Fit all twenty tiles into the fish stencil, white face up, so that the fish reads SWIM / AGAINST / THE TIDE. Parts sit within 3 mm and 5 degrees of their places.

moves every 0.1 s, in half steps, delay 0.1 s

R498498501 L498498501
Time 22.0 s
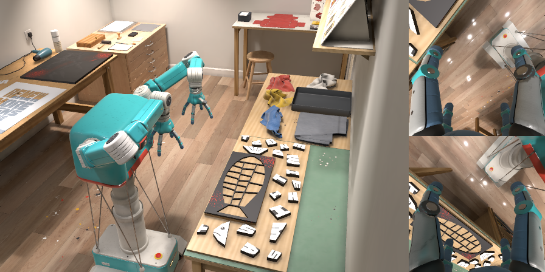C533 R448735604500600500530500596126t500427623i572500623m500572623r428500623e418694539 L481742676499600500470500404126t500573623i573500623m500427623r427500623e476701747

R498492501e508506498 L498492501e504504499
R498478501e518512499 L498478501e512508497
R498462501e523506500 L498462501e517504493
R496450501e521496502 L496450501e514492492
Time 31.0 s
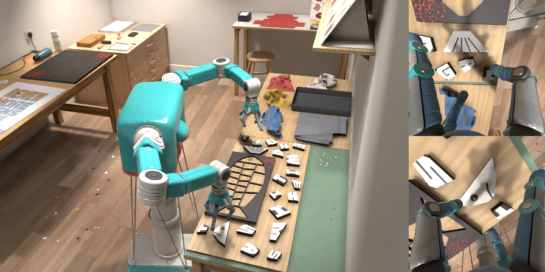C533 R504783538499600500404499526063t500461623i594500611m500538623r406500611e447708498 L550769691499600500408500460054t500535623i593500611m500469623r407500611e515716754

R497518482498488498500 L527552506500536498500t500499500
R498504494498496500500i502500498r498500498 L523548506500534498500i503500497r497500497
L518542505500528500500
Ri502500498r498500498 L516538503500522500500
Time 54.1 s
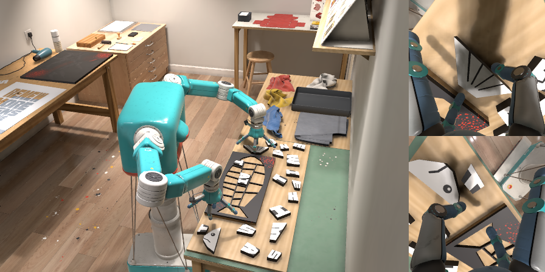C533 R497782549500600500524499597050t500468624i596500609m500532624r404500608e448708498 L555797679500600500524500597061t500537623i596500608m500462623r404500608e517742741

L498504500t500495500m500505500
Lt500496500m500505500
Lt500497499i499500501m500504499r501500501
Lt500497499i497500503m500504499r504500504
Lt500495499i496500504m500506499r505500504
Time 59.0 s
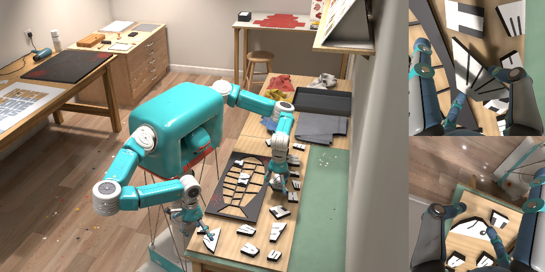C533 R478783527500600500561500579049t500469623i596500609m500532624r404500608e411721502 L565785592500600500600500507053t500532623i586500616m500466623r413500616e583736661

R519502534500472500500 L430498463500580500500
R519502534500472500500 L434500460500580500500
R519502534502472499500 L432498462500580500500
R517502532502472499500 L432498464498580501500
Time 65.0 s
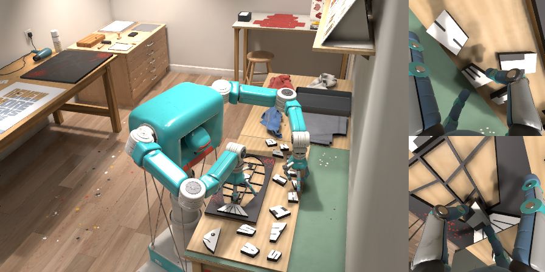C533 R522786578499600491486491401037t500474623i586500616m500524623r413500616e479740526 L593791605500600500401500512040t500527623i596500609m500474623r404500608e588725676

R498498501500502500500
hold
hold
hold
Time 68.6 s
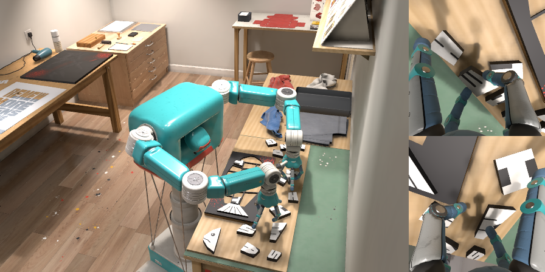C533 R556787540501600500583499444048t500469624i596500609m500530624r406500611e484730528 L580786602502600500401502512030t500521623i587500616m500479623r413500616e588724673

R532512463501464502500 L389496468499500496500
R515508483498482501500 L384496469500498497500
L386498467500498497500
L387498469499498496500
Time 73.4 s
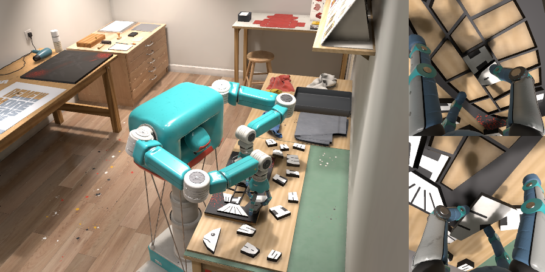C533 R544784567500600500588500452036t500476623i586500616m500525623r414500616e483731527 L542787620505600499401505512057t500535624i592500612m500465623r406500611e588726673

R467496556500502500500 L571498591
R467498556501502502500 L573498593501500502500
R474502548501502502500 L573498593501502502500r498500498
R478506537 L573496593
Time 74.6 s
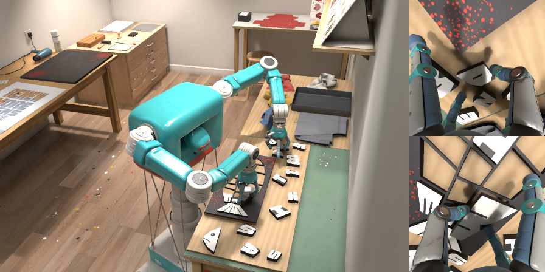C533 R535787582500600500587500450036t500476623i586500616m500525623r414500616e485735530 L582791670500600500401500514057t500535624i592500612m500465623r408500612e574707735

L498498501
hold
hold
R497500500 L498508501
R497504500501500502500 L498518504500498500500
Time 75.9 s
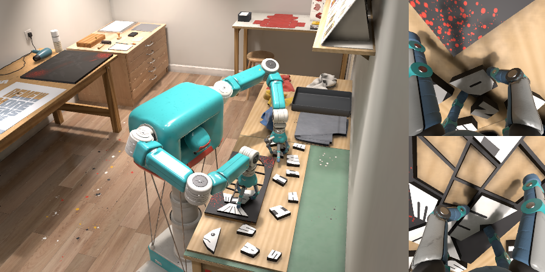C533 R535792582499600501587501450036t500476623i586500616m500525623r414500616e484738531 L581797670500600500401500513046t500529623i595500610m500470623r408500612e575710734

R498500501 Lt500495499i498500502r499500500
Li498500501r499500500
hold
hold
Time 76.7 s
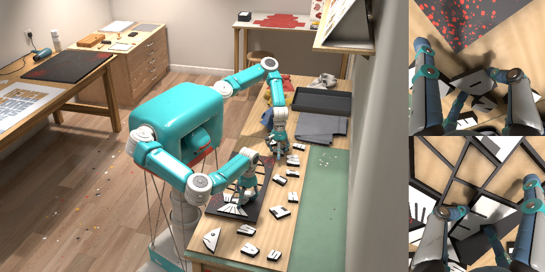C533 R535793582499600501587501450037t500475623i586500616m500526623r414500616e484738531 L581793670500600500401500513046t500529623i587500616m500470623r410500614e574708735

R500476500t500497500m500504500 L497460502
R500456497t500497500i501500499r499500499 L497472502
R502452480i505500496m500501500r495500496 L495484504
R505456458i507500495r493500495
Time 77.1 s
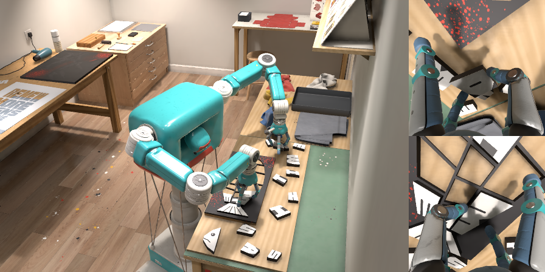C533 R535787581499600501587501450045t500471624i587500616m500529623r413500616e484734529 L581784670500600500401500513046t500529623i587500616m500470623r410500614e571703737

R512474425i508500495r493500495 L497498502
R517490398i506500496r495500496 L495498504
R517498385r496500497e465484461
R517498385 L497498502
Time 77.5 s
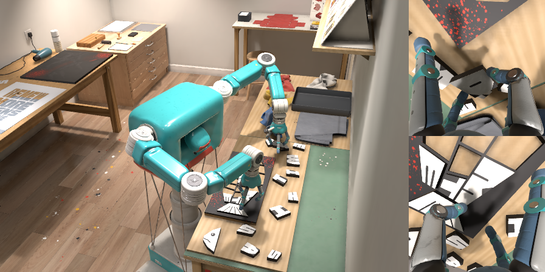C533 R538782567499600501587501450045t500470623i595500610m500529623r406500611e480731524 L581784671500600500401500513046t500529623i587500616m500470623r410500614e571703737

R518498387
R517500388
R517498385499500498500
R517498385
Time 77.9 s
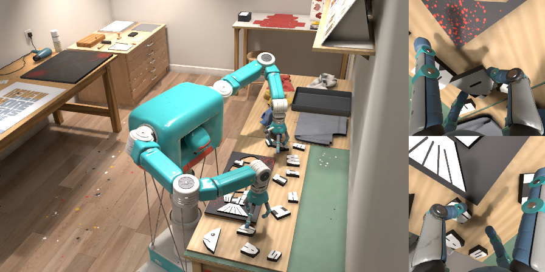C533 R542782539499600501587502450045t500470623i596500609m500529623r404500608e473729517 L580784671500600500401500513046t500529623i587500616m500470623r410500614e571703737

R518498387i500500499
R518496392497500500500
R511496420i501500499
R506498452i503500497
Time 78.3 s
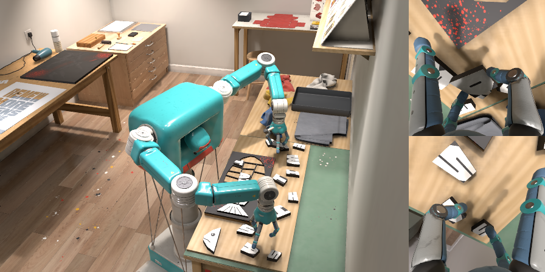C533 R546782515499600501587501450045t500470623i594500611m500529623r404500608e474727518 L580784671500600500401500513046t500529623i587500616m500470623r410500614e571703737

R503496478i503500497
R501496494499500498500i503500497
Ri503500497
R498498501
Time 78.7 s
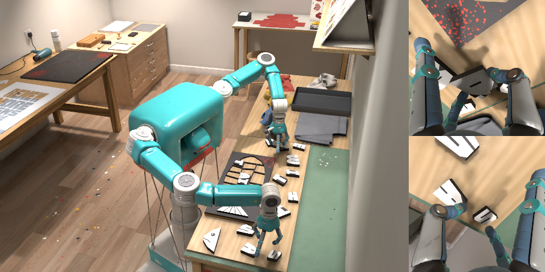C533 R547782510500600500587500450045t500470623i594500611m500529623r404500608e475727518 L580784671500600500401500513046t500529623i587500616m500470623r410500614e571703737

B500500501
B500500509
B499500525
R500496503 L496496505 B499500542
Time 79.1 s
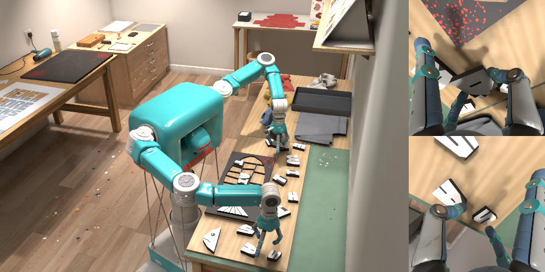C533 R549783511500600500588500452045t500470623i594500611m500529623r404500608e478727519 L580784673500600500401500511046t500529623i587500616m500470623r410500614e568703740

B499502554
R502498503 L499498503 B498503562
B498505566
B499507563
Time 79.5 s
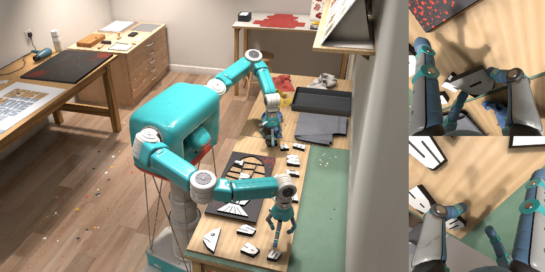C533 R567782527500600500594500467045t500470623i594500611m500529623r404500608e498727523 L571784691500600500400500495046t500529623i587500616m500470623r410500614e547703757

B499510554
B499512540
B499513523
R497496497
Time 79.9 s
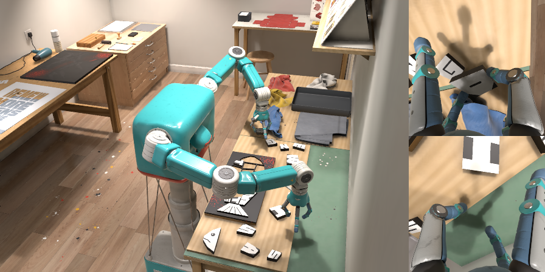C533 R582782543500600500598500481045t500470623i594500611m500529623r404500608e512727527 L562784705500600500402500481046t500529623i587500616m500470623r410500614e531703765

R495496498 L499498498
R496496499
hold
hold
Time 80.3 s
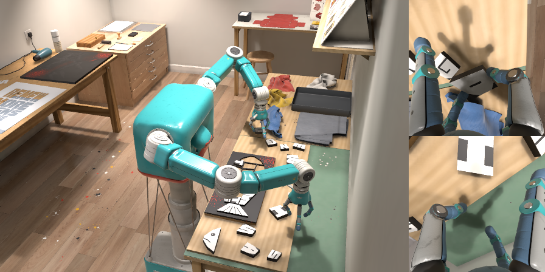C533 R582782543500600500598500481045t500470623i594500611m500529623r404500608e512727527 L562784706500600500402500480046t500529623i587500616m500470623r410500614e531703765

hold
R494496496500496500500t500499500m500501500 L490498482500488500500 B500500500
R490498491500490500500 L482498460500472500500
R485500482500482500500 L471498429500450500500
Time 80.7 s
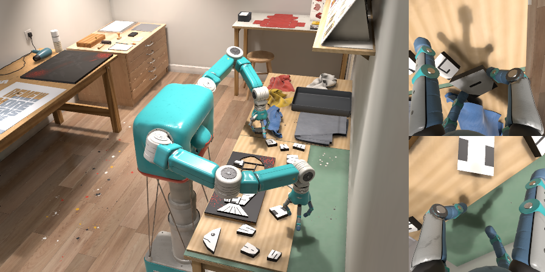C533 R582782542500600500598500482046t500470623i594500611m500529623r404500608e511727526 L561784704500600500403500477046t500529623i587500616m500470623r410500614e532704765

R479500471500474500500 L460498408499432498500
R473500465500462500500 L454498397499424498500
R466500457500454500500 L453498395498424501500
R463500454500452500500 L453498395498424501500e579546405
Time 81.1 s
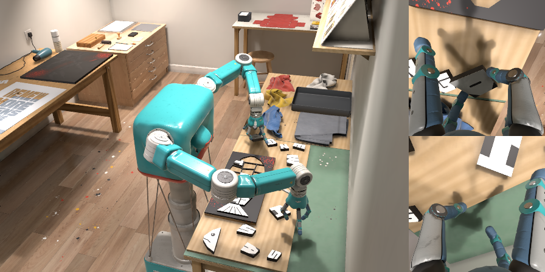C533 R577783536500600500600500507047t500470624i594500610m500530623r404500608e505727518 L552785683500600500427500431046t500529623i587500616m500470623r410500614e550715751

R463500454501452502500 L453498395500422500500
R465500453503452501500 L453498394499422498500
R465500453503452501500 L453500395497422499500
R463500454500452500500 L454500397498422501500
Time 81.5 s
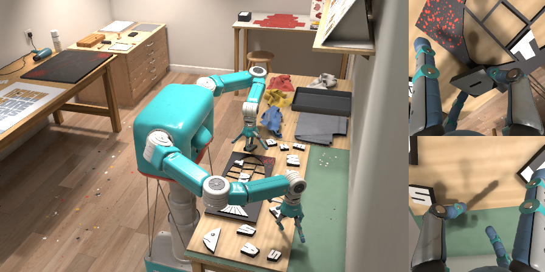C533 R571783527500600500593500537047t500470624i594500610m500530623r404500608e499728512 L544785664500600500469500405046t500529623i587500616m500470623r410500614e562723733

R463500454500452500500 L453498395498422501500
R463502454500452500500 L453498395497424499500
R463500454500452500500e467488473 L452498398499424498500
R463500454500452500500 L452498396500422500500
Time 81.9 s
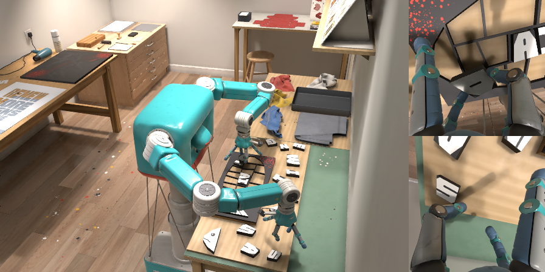C533 R563784516500600500573500568047t500470624i594500610m500530623r404500608e491727505 L534785641500600500525500403046t500529623i587500616m500470623r410500614e568732705

R466500457500454500500 L452498396498422501500
R471506464501462502500 L454500397498424501500
R478510472500470500500 L454500397498424501500
R485514480500480500500 L454504397497424499500
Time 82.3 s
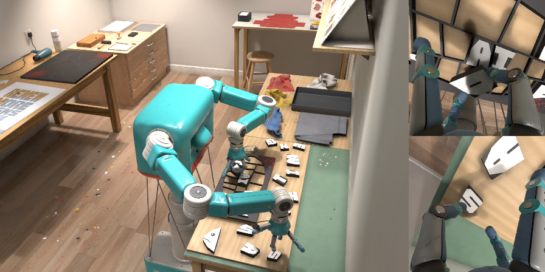C533 R555786506500600500545500589047t500470624i594500610m500530623r404500608e483726500 L523786616500600500578500438046t500529623i587500616m500470623r410500614e562738673

R490514489500488500500 L456508403499428498500
R494508496 L466510427500444500500
L478510455498464501500
L489506481
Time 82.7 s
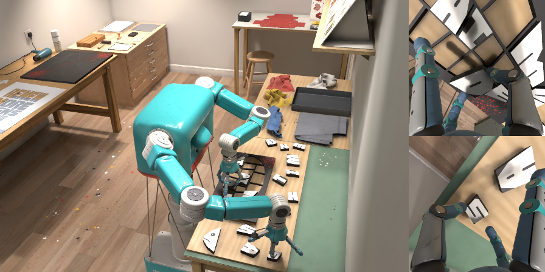C533 R554789504500600500538500593047t500470624i594500610m500530623r404500608e482727499 L516788598500600501597500477046t500529623i587500616m500470623r410500614e554740659

hold
R498498501 L498498501500500500500
hold
hold
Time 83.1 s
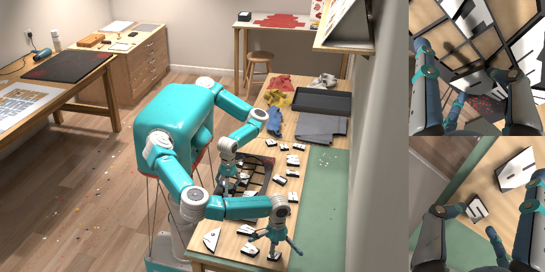C533 R554789504500600500538500593047t500470624i594500610m500530623r404500608e482727499 L515789596500600500599500484046t500529623i587500616m500470623r410500614e552741657

R500506500 L500500500
R502518499 L500506500
R500524500 L500510500
R498522501t500505500i502500498m500496500 L500510500501500502500
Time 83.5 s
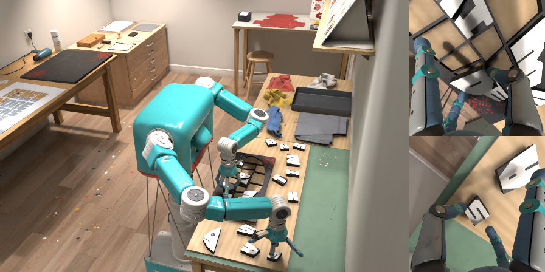C533 R554792504500600500538500592047t500470624i594500610m500530623r404500608e482729500 L515790595500600500599500484046t500529623i587500616m500470623r410500614e552742657

R499516503t500506500m500495500 L498510501
R499510503t500506500m500495500 L498510501
R498504501t500505500m500495500 L498508501
Rt500503499m500496499 L498506501
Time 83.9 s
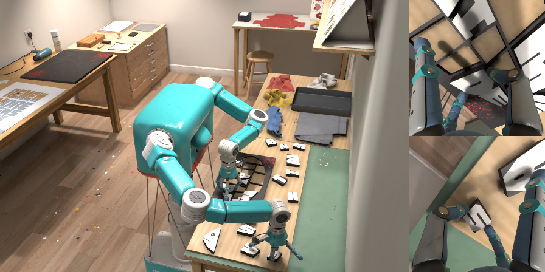C533 R554795504500600500538500592038t500475624i593500611m500526623r404500608e483730500 L515793595499600500599501484046t500529623i587500616m500470623r410500614e552743657

Rt500504498i501500500m500494498r502500502 L498506501
Rt500505498i499500501m500492497r504500503
Rm500493498r504500504 L498500501
Ri498500502
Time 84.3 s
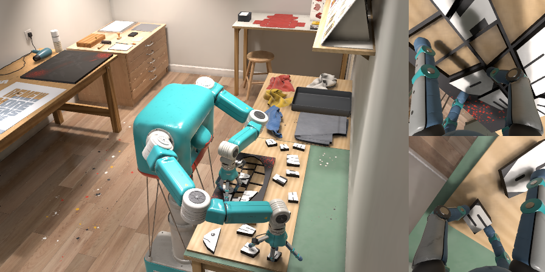C533 R554796504500600500538500592036t500476623i593500611m500526623r405500610e483730500 L515794595499600500599501484046t500529623i587500616m500470623r410500614e552744657

Rr504500503
hold
R500492500 Lt500497499i503500498m500505499r499500499
R500474500r503500502 Lt500499500i501500499m500502500r499500500
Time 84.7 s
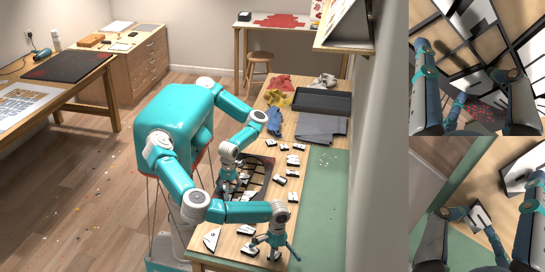C533 R554795504500600500538500592036t500476623i592500613m500526623r410500614e483730500 L515794595499600500599501484046t500529623i587500616m500470623r410500614e552744657

R499454503 Lt500501500i501500500m500499500
R495446516 Lt500502500m500498500
R488452534498498501500 L500496500t500503500i499500501m500497500r499500500
R479468562498492501500 L500484500t500503500i499500501m500497500r501500501
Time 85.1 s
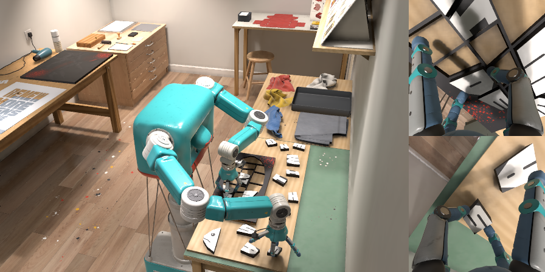C533 R554788505500600500538500593036t500476623i591500613m500526623r412500615e482727499 L515794595499600500599501484049t500530623i589500615m500469623r410500614e552744657

R471484588498490501500 L501470502t500501500i502500499m500501500r499500500
R465494601497490503500e500494500 L515464507499492498500t500499500i505500496r497500498
R462496606497488503500 L534468514500484500500r495500496
R465496607498488501500 L563480523500472500500i504500497r495500496
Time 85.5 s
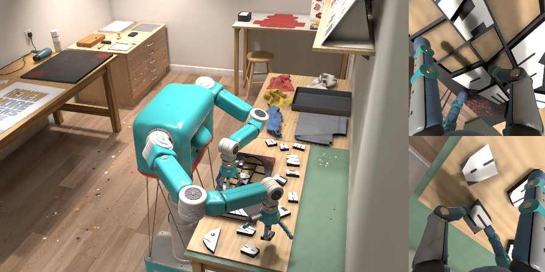C533 R547784525499600497531503595036t500476623i591500613m500526623r413500615e482725499 L517788596500600500599500488051t500532623i588500615m500468623r408500613e554740659

R465498607498488501500 L586492529500462500500r496500497
R465498607498488501500 L596496534500456500500i503500497
R465496607496488501500 L596498534500456500500i504500497
R465496607496488501500 L596498534499456498500i505500495r498500498
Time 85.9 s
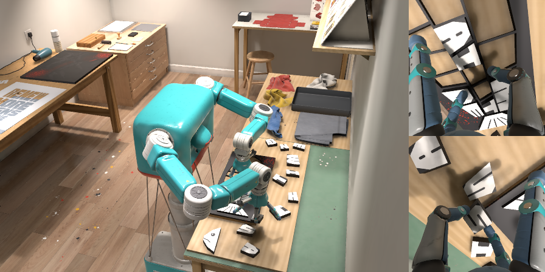C533 R541784545499600495523505597036t500476623i591500613m500526623r413500615e486726501 L533787602499600500599501512049t500531623i591500613m500469623r405500610e559740669

R465496607498488501500 L596498534499456498500i506500494
R465496607498488501500 L599496536500456500500i503500497
R464498605498488501500 L596496534500456500500i502500498
R465500601498488501500e560508564 L596502534500456500500
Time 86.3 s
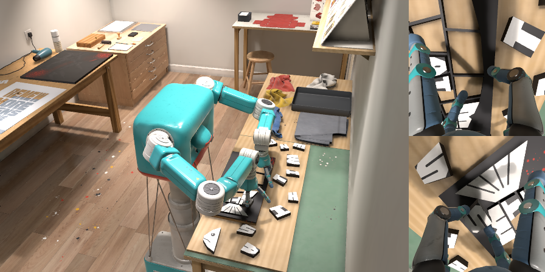C533 R533784568499600492514508599036t500476623i591500613m500526623r413500615e497730510 L555787609499600500590501544049t500531623i592500612m500469623r406500610e564739680

R468502591498490501500e553510562 L591508532499460498500i505500496
R477506567498494501500 L568514525501470497500
R485508541500496500500 L541514515502480499500
R493504517500498500500 L519508506
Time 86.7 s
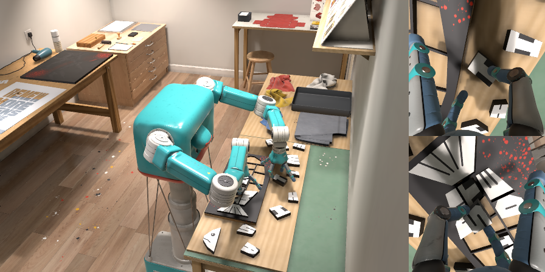C533 R527786588499600490507510599036t500476623i591500613m500526623r413500615e508733524 L575790616500600500573500569049t500531623i594500610m500469623r406500610e565739687

L504500501499498498500
L498498501
hold
hold
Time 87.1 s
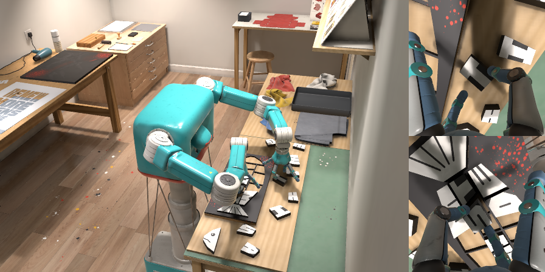C533 R527786589499600490506510599036t500476623i591500613m500526623r413500615e509733524 L576791616500600500571500570049t500531623i596500609m500469623r406500610e565739687

hold
R497502499 L500508500
R495506498501500502500 L500518500
R496510499 L500524500
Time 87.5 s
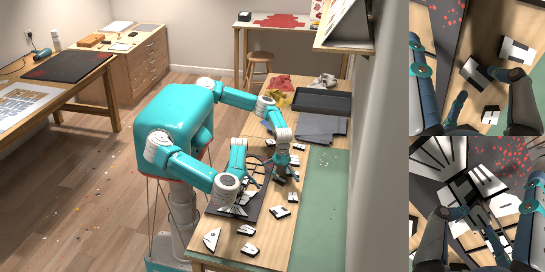C533 R526787589499600490506510599036t500476623i591500613m500526623r413500615e508734524 L577793616500600500571500570049t500531623i596500609m500469623r406500610e565740687

R498512501 L498524501t500495500m500505500
R498512501 L498518501t500494500m500506500
R498510501 L498510501t500494500
R498508501 Lt500499499m500502499
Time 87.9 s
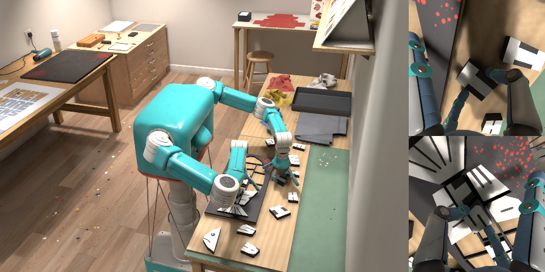C533 R526790589498600491506510599036t500476623i591500613m500526623r413500615e508735524 L577797616500600500571500570041t500527623i596500609m500473623r406500610e564742687

R499506503 L498500501t500496498i499500501m500506498r500500499
Li497500502r501500501
Lt500496499i496500503r502500502
hold
